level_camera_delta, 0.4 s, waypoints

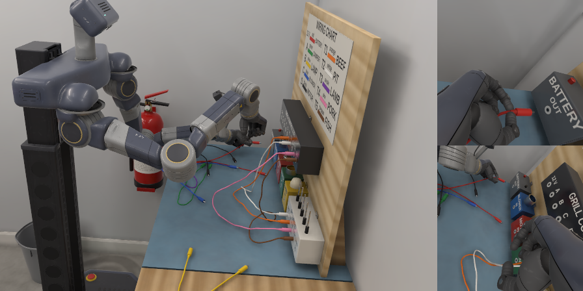R 133 557 1266, -2 100 -3, 42 3 91, 10, tips 18 29 106, 18 65 107, 6 44 74, -10 40 66, -21 39 60. L 200 732 1652, 89 45 -5, 2 -13 -99, 0, tips 17 -36 107, 19 -52 109, 7 -45 63, -10 -42 56, -22 -41 51. Base. Camera 786, 3 41 91, 100 -7 0

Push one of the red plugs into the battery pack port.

R500500500t500500500i500500500m500500500r500500500l500500500 L533507506485496503500t503480488i504518486m500500500r500500500l501500501 B500500500
